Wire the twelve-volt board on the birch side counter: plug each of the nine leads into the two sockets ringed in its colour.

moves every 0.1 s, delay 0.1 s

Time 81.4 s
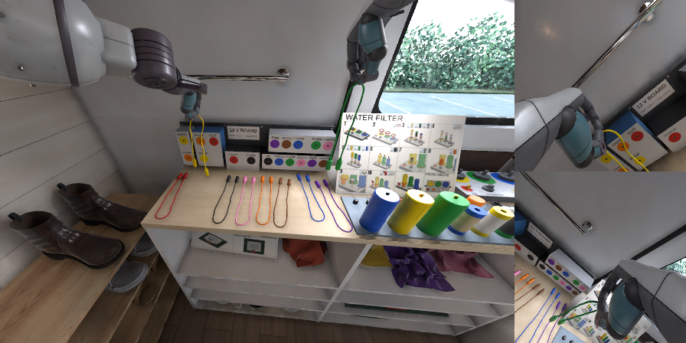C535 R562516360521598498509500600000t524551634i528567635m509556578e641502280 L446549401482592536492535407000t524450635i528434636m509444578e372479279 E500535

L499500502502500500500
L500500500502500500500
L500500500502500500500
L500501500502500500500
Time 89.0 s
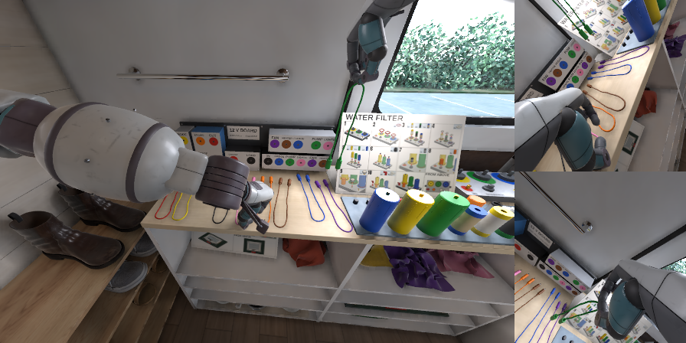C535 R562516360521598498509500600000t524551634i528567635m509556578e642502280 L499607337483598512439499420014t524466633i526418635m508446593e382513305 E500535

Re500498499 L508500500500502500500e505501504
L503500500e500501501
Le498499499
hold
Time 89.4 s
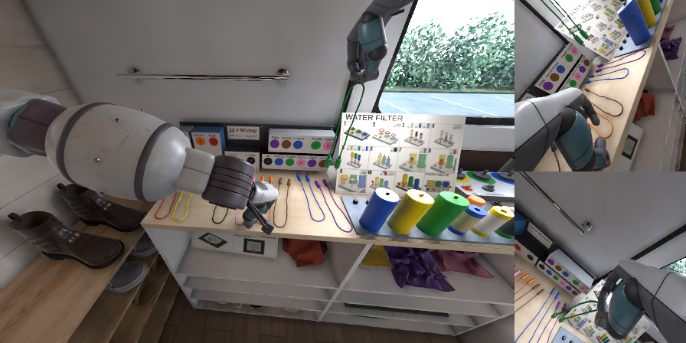C535 R562516360521598498509500600000t524551634i528567635m509556578e641501280 L501607337484598513438500422014t524466633i526418635m508446593e384513307 E500535

hold
hold
hold
hold
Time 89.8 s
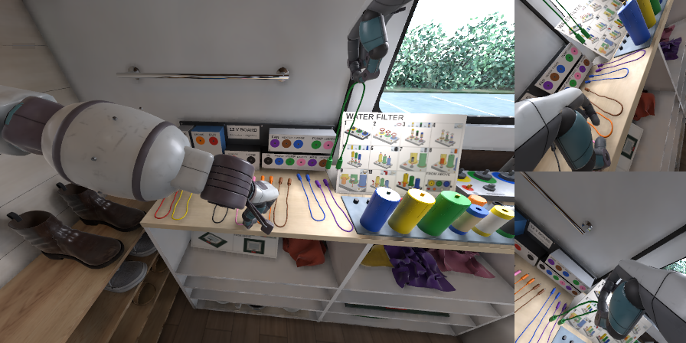C535 R562515360521598498509500600000t524551634i528567635m509556578e641501280 L501606337484598513438500422014t524466633i526418635m508446593e384513307 E500535

hold
hold
hold
hold
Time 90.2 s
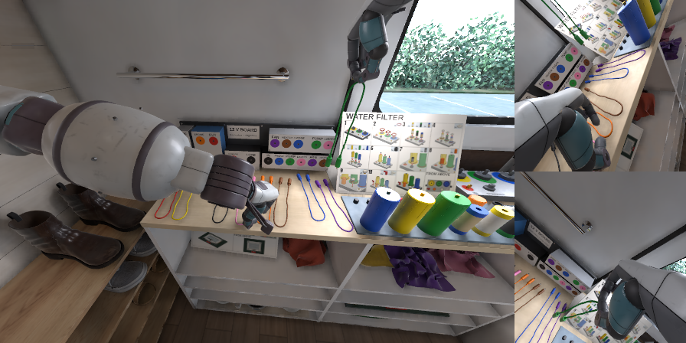C535 R562515360521598498509500600000t524551634i528567635m509556578e641501280 L501606337484598513438500422014t524466633i526418635m508446593e384513307 E500535

L500508500e499517503
L500515501e495529505
L500519501e496527504
L500518501e499518503
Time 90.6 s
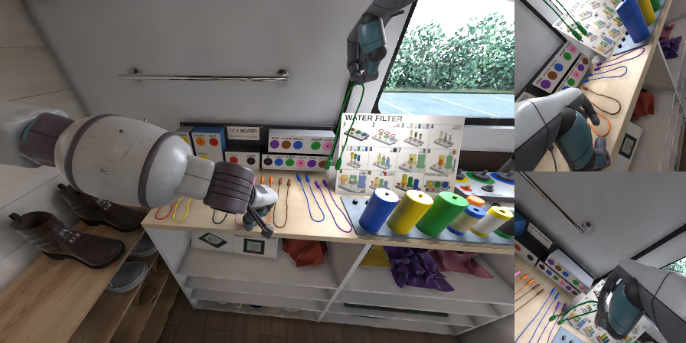C535 R562517360521598498509500600000t524551634i528567635m509556578e642502280 L501612338484598512438499422014t524466633i526418635m508446593e383522308 E500535

Re499499500 L501513501
L500510500
L500507499
Lt500499500i500501501
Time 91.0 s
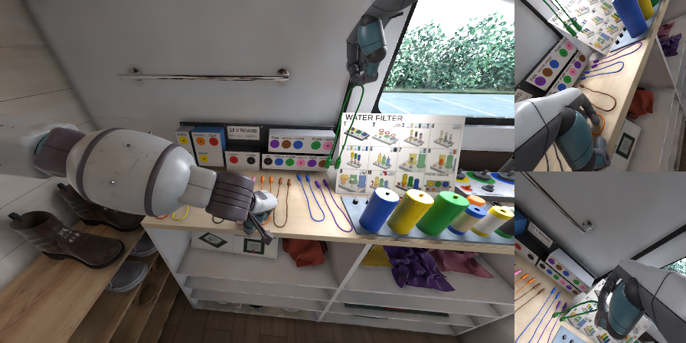C535 R562516360521598498509500600000t524551634i528567635m509556578e642501280 L501615338484598513438500422014t524466633i526418634m508446593e383525309 E500535

Lt500495500i500503501
hold
Li500503501
L499503499i500503501
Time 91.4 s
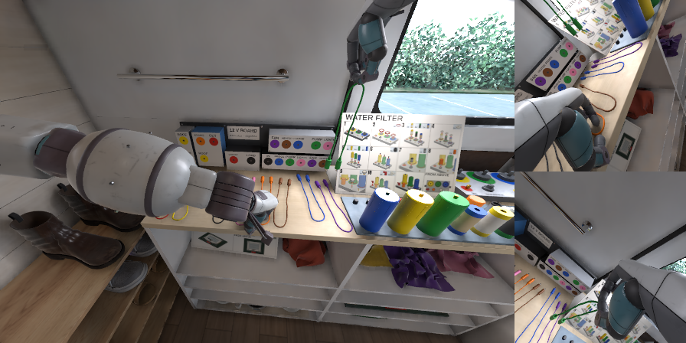C535 R562516360521598498509500600000t524551634i528567635m509556578e641502280 L502615338484598513438500422009t524462633i526420634m508446593e383525309 E500535

Li500503501
Lt500499500i500503501
Lt500498500i500503501
Lt500497500i500503501
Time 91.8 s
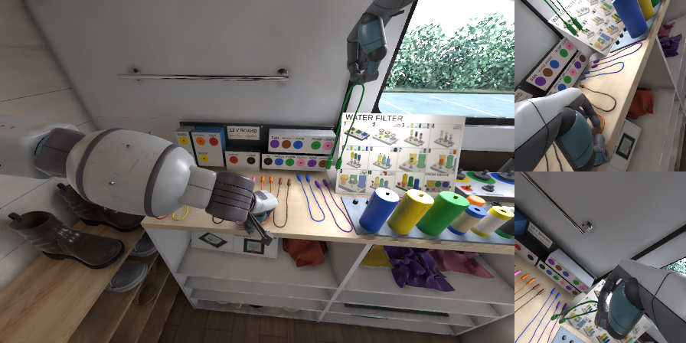C535 R562516360521598498509500600000t524551634i528567635m509556578e642502280 L502615338484598513438500422006t524460633i526422634m508446593e383525309 E500535

Li500503501
Lt500497500i500503501
Lt500497500i500503501
Lt500497500i500503501
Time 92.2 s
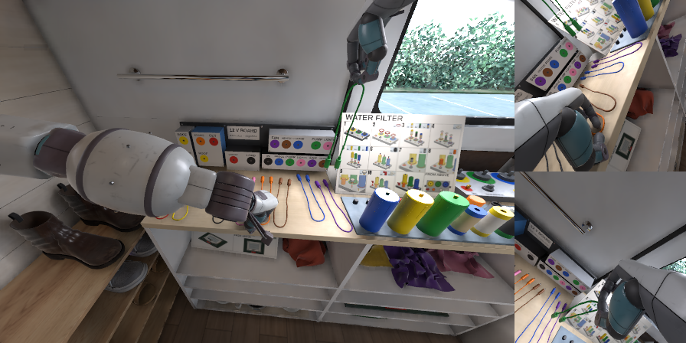C535 R562516360521598498509500600000t524551634i528567635m509556578e642502280 L502615338484598513438500422000t524457633i527426634m508446593e383525309 E500535

Lt500497500i500503501
Lt500497500i500503501
Lt500497500i500503501
Lt500497500i500503501
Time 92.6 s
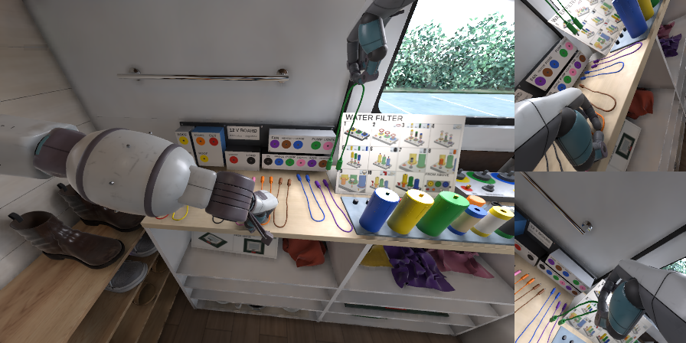C535 R562516360521598498509500600000t524551634i528567635m509556578e642502280 L502615338484598513438500422000t524454633i527429634m508446593e383525309 E500535

Lt500497500i500503501
Lt500497501i500503502
Lt500497501i500503502
Lt500496500i500503501
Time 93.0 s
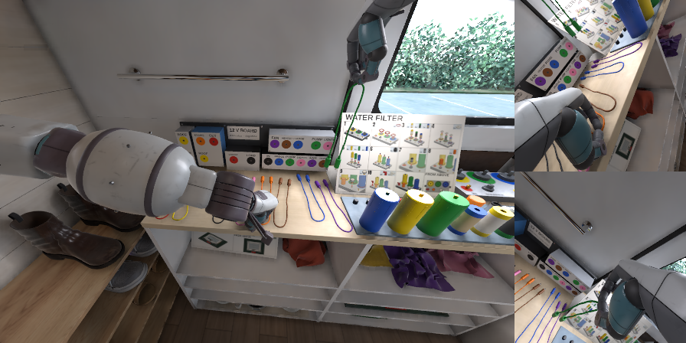C535 R562516360521598498509500600000t524551634i528567635m509556578e642502280 L502615338484598513438500422000t524450634i528433635m508446593e383525309 E500535

Lt500496500i500504501
Lt500495499
Lt500497498i500502499
Lt501493496i501506497m500500497
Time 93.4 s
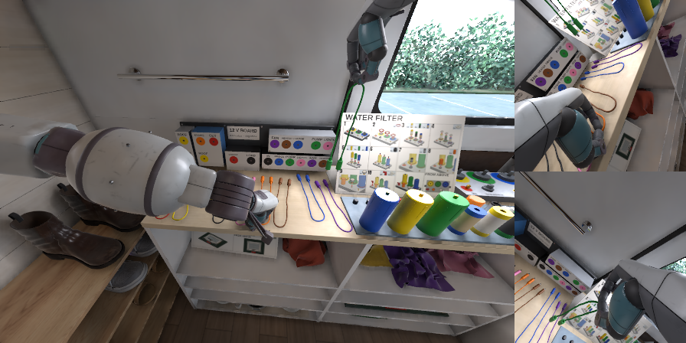C535 R562516360521598498509500600000t524551634i528567635m509556578e642502280 L502615338484598513438500422000t524450635i527433636m509446593e383525309 E500535

Lt502489494i502510495m500501496
Lt502489494
Lm500500496
Lm500500496
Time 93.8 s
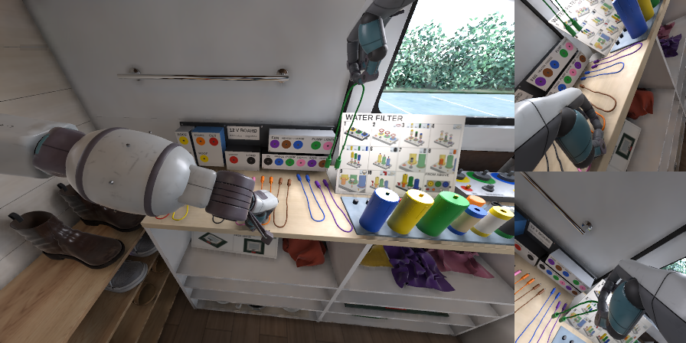C535 R562516360521598498509500600000t524551634i528567635m509556578e642502280 L502615338484598513438500422000t524449634i528433635m509447589e383525309 E500535

Lm500500496
Lm500500496
Lm500500496
Lm500500496
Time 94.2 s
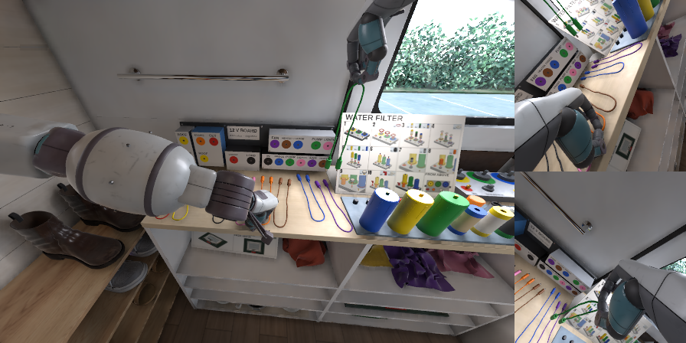C535 R562516360521598498509500600000t524551634i528567635m509556578e642502280 L502615338484598513438500422000t524449634i528433635m509446584e383525309 E500535

Lm500499497
Lm500499498
Lm500499498
Lm500499498
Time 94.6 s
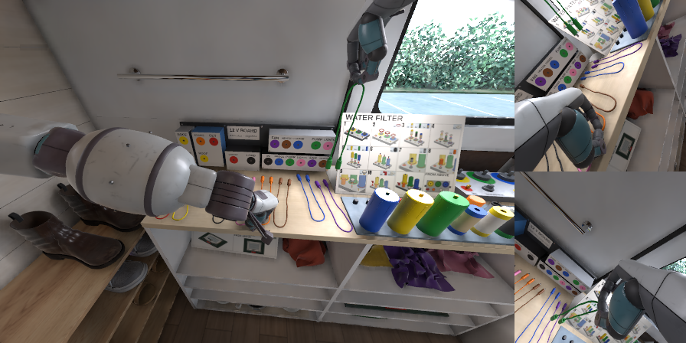C535 R562516360521598498509500600000t524551634i528567635m509556578e642502280 L502615338484598513438500422000t524449634i528433635m509445580e383525309 E500535

hold
hold
hold
hold
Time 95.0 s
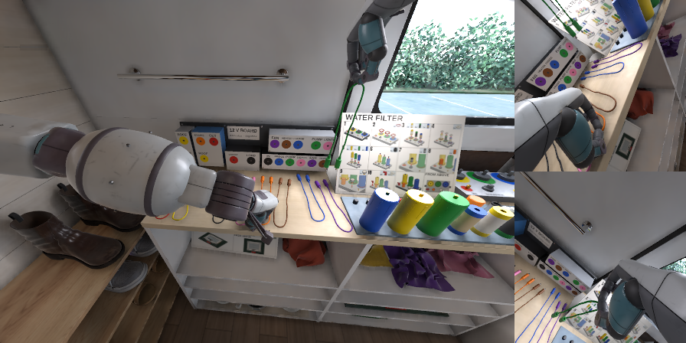C535 R562516360521598498509500600000t524551634i528567635m509556578e642502280 L502615338484598513438500422000t524449634i528433635m509444578e383525309 E500535

hold
hold
hold
hold
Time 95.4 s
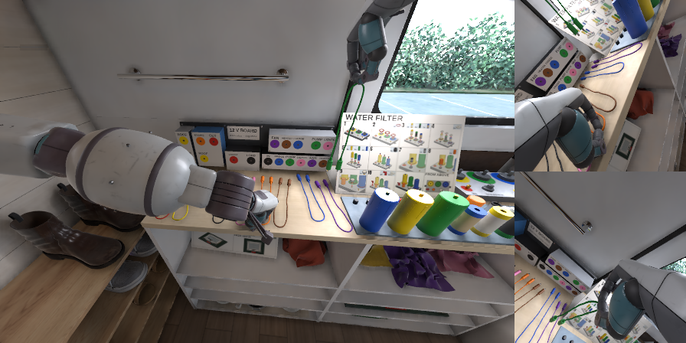C535 R562516360521598498509500600000t524551634i528567635m509556578e642502280 L502615338484598513438500422000t524449634i528433635m509444578e383525309 E500535

hold
hold
hold
hold
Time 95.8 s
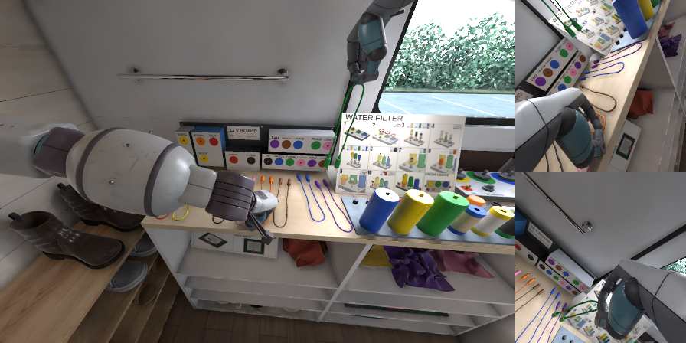C535 R562516360521598498509500600000t524551634i528567635m509556578e642502280 L502615338484598513438500422000t524449634i528433635m509444578e383525309 E500535

L499499500
L499492500
L499485500
L500478502501501500500t501491495i501507496
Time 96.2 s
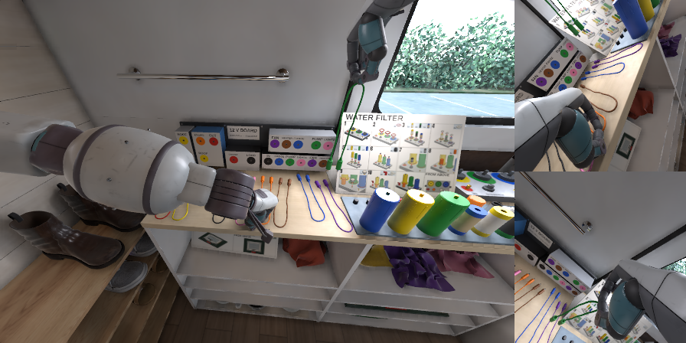C535 R562516360521598498509500600000t524551634i528567635m509556578e642501280 L501613338484598513438500422000t524450634i528434636m509444578e383524308 E500535

L501472508500505500500t501494497i501505498
L502466515500508501500
L503461520500511500500t501493496i501505497
L504459523500512500500t501492495i501506496e494476489
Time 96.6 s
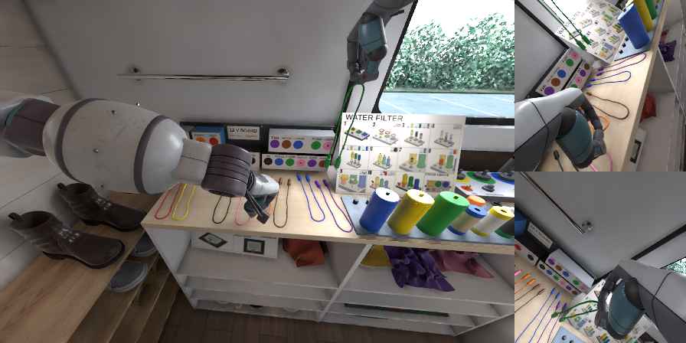C535 R562516360521598498509500600000t524551634i528567635m509556578e642501280 L502601342484598514432500427000t524450635i528434636m509444578e382516306 E500535

L503459525500512500500t501491495i501507496e495480490
L504460525500513500500t501490494i501508495e497483492
L505462526501513500500t502489494i502509495
L505464527501513500500t502488493i502510494
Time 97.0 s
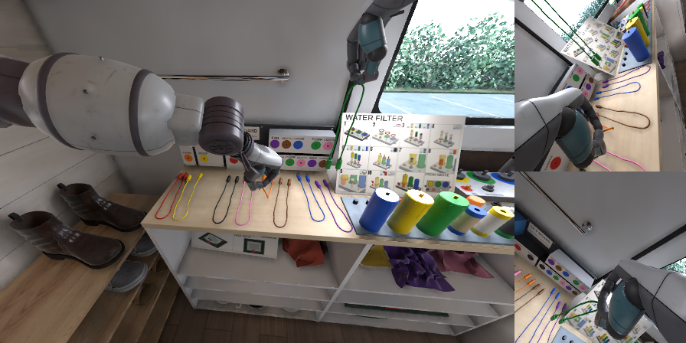C535 R562516360521598498509500600000t524551634i528567635m509556578e642501280 L504585352487598517420500441000t524450635i528434636m509444578e380507302 E500535

L506467528501514500500
L506470529502514500500e505496502
L506473530503514500500e505503505
L505475531503514500500e507505507
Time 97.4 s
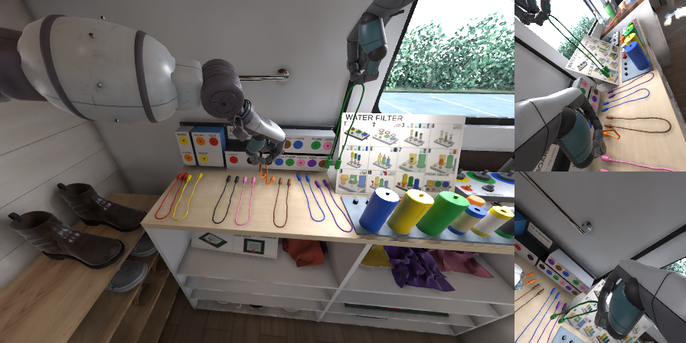C535 R562516360521598498509500600000t524551634i528567635m509556578e641501280 L507571364491597521410501457000t524450635i528434636m509444578e382502301 E500535

L505476531503514500500e508506508
L506476530504513500500e510506509
L506479528506510500500e509505508
L505483525508507500500e508502506
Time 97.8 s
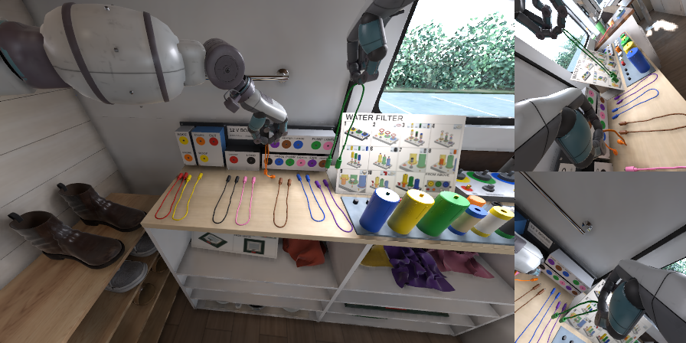C535 R562516360521598498509500600000t524551634i528567635m509556578e642501280 L509561376495596527403502475000t524450635i528434636m509444578e385504304 E500535

L504486522509504500500e504501503
L503489519510502499500e503498501
L502490518511501499500t502490494i502508495e502497500
L503490516511500499500t501491495i501508496e500497499
